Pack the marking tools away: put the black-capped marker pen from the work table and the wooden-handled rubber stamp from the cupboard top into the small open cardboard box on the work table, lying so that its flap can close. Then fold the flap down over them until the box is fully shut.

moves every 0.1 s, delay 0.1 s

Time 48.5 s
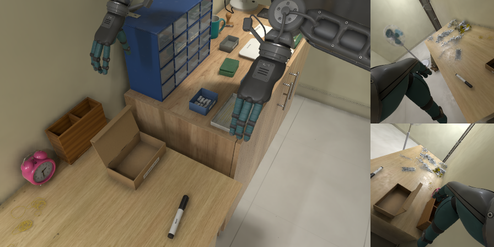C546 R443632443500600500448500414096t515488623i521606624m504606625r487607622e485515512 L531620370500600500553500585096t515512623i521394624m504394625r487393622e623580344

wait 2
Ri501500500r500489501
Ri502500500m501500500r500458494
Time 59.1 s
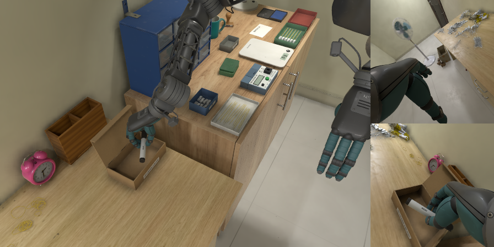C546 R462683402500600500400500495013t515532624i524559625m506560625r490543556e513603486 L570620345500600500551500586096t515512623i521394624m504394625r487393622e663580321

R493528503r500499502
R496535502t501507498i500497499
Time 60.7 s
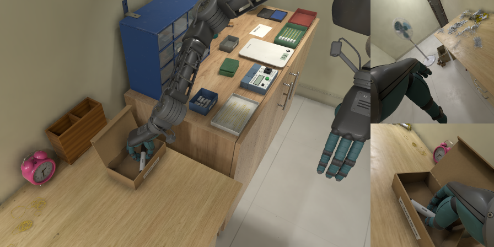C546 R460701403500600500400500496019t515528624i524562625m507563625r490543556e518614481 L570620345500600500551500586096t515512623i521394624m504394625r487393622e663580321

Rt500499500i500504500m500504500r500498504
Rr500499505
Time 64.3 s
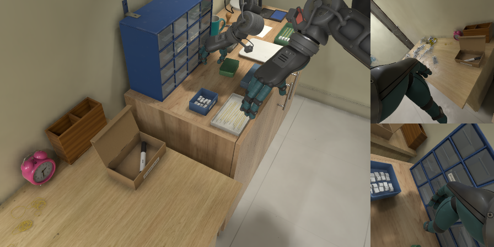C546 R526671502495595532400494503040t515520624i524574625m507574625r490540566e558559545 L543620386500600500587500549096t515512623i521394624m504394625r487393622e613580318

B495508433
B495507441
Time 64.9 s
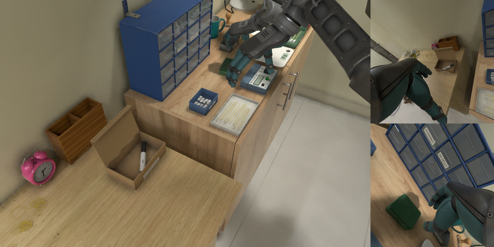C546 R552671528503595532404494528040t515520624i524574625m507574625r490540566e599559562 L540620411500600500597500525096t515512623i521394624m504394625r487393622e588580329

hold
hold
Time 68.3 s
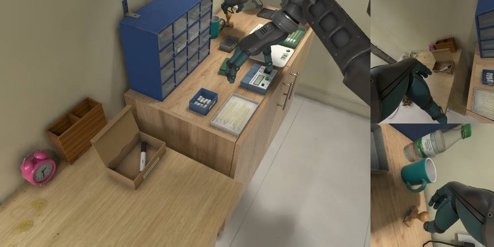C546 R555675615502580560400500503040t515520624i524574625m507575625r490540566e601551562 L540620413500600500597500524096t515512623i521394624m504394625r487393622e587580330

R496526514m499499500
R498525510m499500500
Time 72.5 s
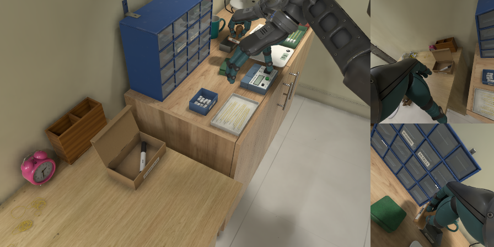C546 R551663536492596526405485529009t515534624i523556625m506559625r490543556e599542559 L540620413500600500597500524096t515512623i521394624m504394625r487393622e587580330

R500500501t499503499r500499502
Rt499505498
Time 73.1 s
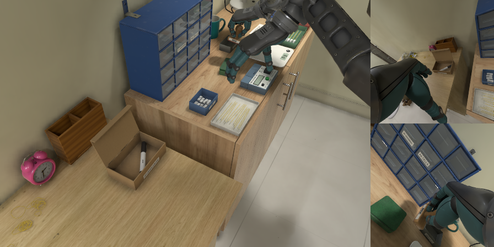C546 R551663536492596526405485528008t515534624i523556625m507559625r490542558e599542559 L540620413500600500597500524096t515512623i521394624m504394625r487393622e587580330

hold
Ri500498500r500500499
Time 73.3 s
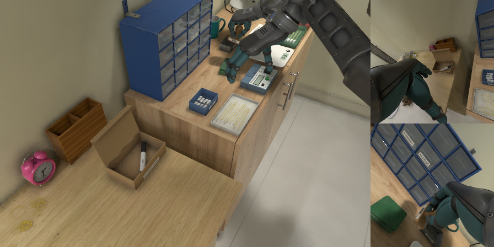C546 R551663536492596526405485528008t515535624i524556625m506559625r490543557e599542559 L540620413500600500597500524096t515512623i521394624m504394625r487393622e587580330

hold
Rt499505499i500499500m500495498 B500500503
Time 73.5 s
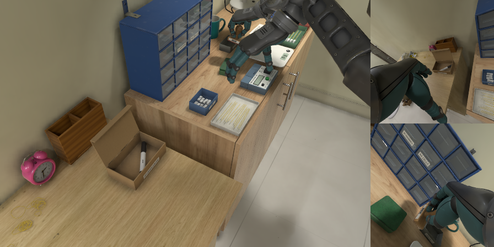C546 R551663536492596526405485528007t515535624i524555625m506559625r490543556e599542559 L540620413500600500597500524096t515512623i521394624m504394625r487393622e587580330

Rt499504499i500501500r500500501 B500500513
Rt499503499m500496498 B499501527
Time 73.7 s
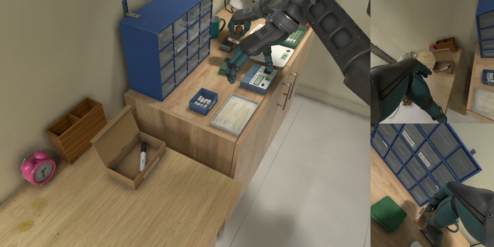C546 R550663535492596526405485527008t515534624i524555625m506559625r490543556e597542558 L540620411500600500597500525096t515512623i521394624m504394625r487393622e588580329

Rt499502499r500499502 B499501542
Ri500499500m500497499r500499502 B499502554
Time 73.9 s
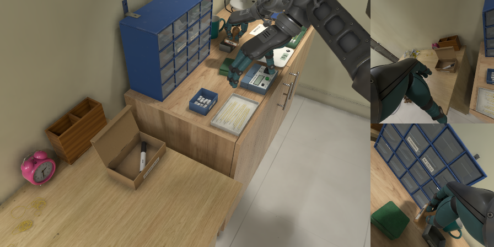C546 R546663531491596526404485523009t515533624i524556625m506558625r490543557e594542557 L541620407500600500596500529096t515512623i521394624m504394625r487393622e591580327

Rt499503499r500499502 B498502563
Rr500500502 B498502570
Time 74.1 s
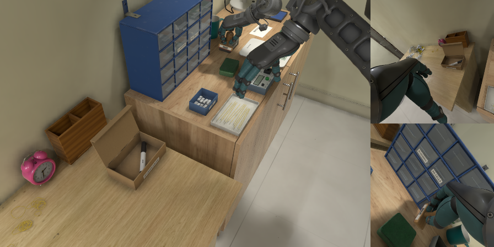C546 R538663521489596525402485515009t515533624i524556625m506558625r490542558e585542551 L543620397500600500593500537096t515512623i521394624m504394625r487393622e599580322

B499502575
B499502576
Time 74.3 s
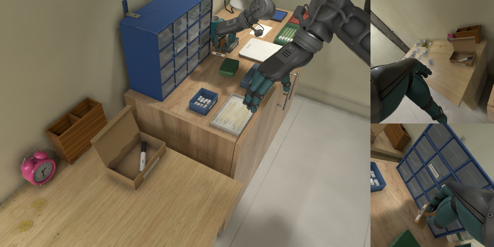C546 R529663508486596523401485505009t515533624i524555625m506558625r490542560e573542544 L548620385500600500588500547096t515512623i521394624m504394625r487393622e611580317

B498502573
B499503568
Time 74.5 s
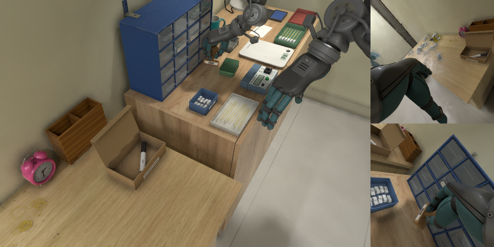C546 R520663489483596521402485491009t515533624i524555625m506558625r490542560e556542528 L555620370500600500581500559096t515512623i521394624m504394625r487393622e631580311

B499503561
B499502551
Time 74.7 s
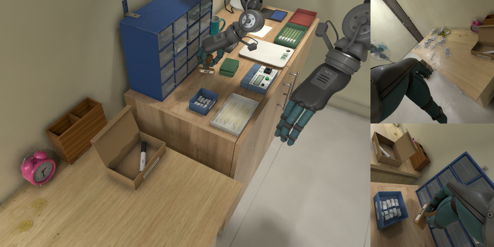C546 R516663479482596520403485484009t515533624i524555625m506558625r490542560e551542523 L561620363500600500577500564096t515512623i521394624m504394625r487393622e637580310

B500501538
B500500524
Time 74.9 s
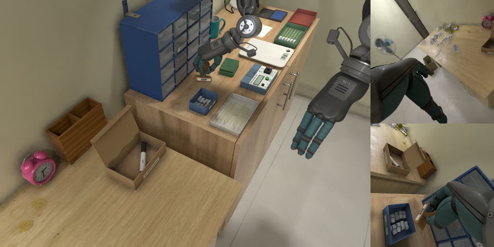C546 R513663468480596519404485477009t515533624i524555625m506558625r490542560e544542514 L566620356500600500572500570096t515512623i521394624m504394625r487393622e647580308

B500500510
hold
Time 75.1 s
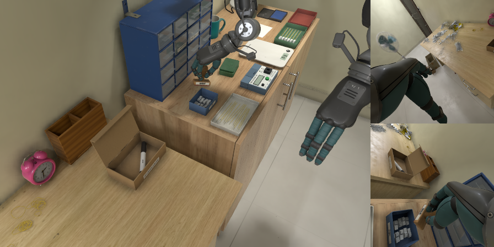C546 R512663464480596518405485474009t515533624i524555625m506558625r490542560e541542509 L568620353500600500570500572096t515512623i521394624m504394625r487393622e651580308

hold
hold
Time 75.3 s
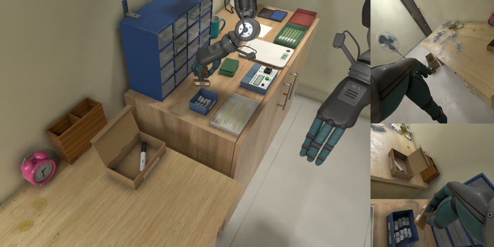C546 R512663464480596518405485474009t515533624i524555625m506558625r490542560e541542509 L568620353500600500570500572096t515512623i521394624m504394625r487393622e652580308

hold
hold
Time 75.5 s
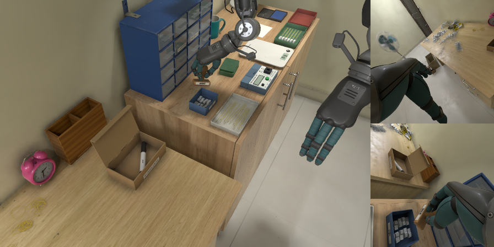C546 R512663464480596518405485474009t515533624i524555625m506558625r490542560e541542509 L568620354500600500570500572096t515512623i521394624m504394625r487393622e652580308

R489503484494504500500
R477507468488507499500
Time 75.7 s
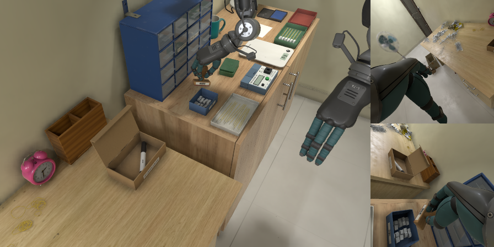C546 R512663464480596517405484475009t515533624i524555625m506558625r490542560e541542509 L568620354500600500570500572096t515512623i521394624m504394625r487393622e652580308

R471509460485508499500
R471508460485509499500
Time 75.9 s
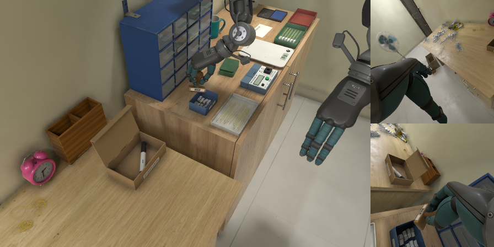C546 R504666453482598506403483484009t515533624i524555625m506558625r490542560e541553513 L568620353500600500570500572096t515512623i521394624m504394625r487393622e652580308

R472508461485509499500
R471508462485509500500t500504499
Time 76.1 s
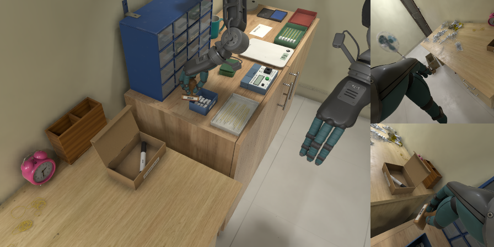C546 R498667444483598496402483493009t515533624i524555625m506558625r490542560e541563515 L568620354500600500570500572096t515512623i521394624m504394625r487393622e652580308

R471509462485508500500t500505499i499499499m500496498
R471509462485508500500t500506499
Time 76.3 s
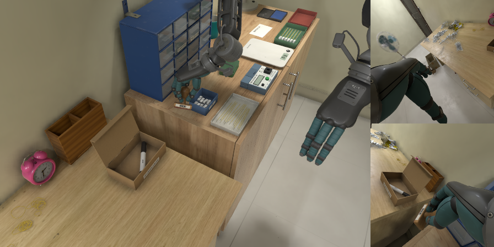C546 R494669438483598489402482499009t515533624i524555625m506558625r490542560e541568515 L568620354500600500570500572096t515512623i521394624m504394625r487393622e652580308

R471509462485508500500r500500499
R471509462485509500500t500507498i500499500
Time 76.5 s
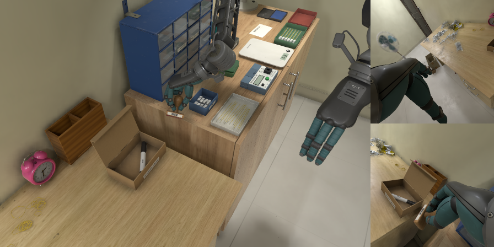C546 R486671427482596477402484509008t515533624i523555625m506558625r490542560e543587513 L568620354500600500570500572096t515512623i521394624m504394625r487393622e652580308

R470509463485509499500r500500498
R470509463485509499500t500505499
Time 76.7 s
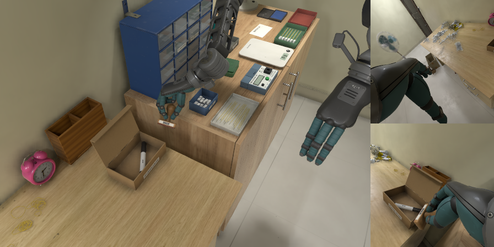C546 R481673421481594470402485515008t515534624i523555625m506558625r490542559e544593511 L568620354500600500570500572096t515512623i521394624m504394625r487393622e652580308

R470509463485508500500
R470509462485508500500t500504499
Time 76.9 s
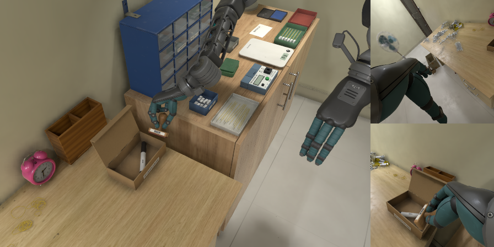C546 R475674413480590462403488523008t515534624i523555625m506559625r490542558e545603506 L568620354500600500570500572096t515512623i521394624m504394625r487393622e652580308

R469510463485509500500t500504499i500500499m500496499r500500501
R469510464485509500500t500503499i500501500m500497499r500500502e501528456
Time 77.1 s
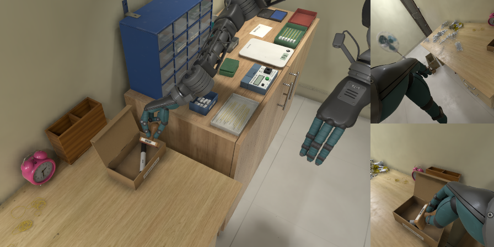C546 R468676404478586453405492530008t515533624i523555625m506558625r490542558e546611498 L568620354500600500570500572096t515512623i521394624m504394625r487393622e652580308

R469511464485509500500e500522453
R470510467487508500500r500499502
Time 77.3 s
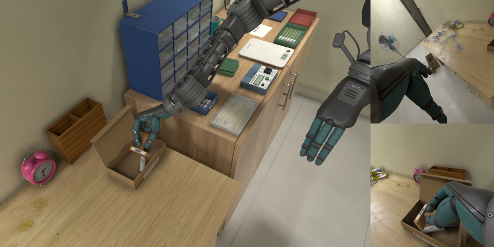C546 R462678396475580446407496536009t515533624i523555625m507558625r490542559e547618489 L568620353500600500570500572096t515512623i521394624m504394625r487393622e652580308

R481506479492505500500t500504499i500499500
hold
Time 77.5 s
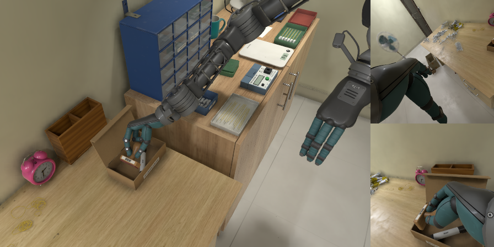C546 R455680388473575439409501542009t515533624i523556625m507558625r490541561e547622476 L568620353500600500570500572096t515512623i521394624m504394625r487393622e652580308

R499500502500501501500t500505499
Rt500504499
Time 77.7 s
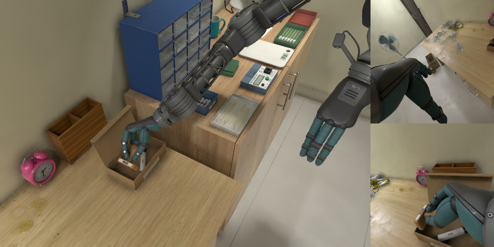C546 R455680388472575439409501542008t515533624i523555625m507558625r490541561e547622475 L568620354500600500570500572096t515512623i521394624m504394625r487393622e652580308

hold
Rt500503499
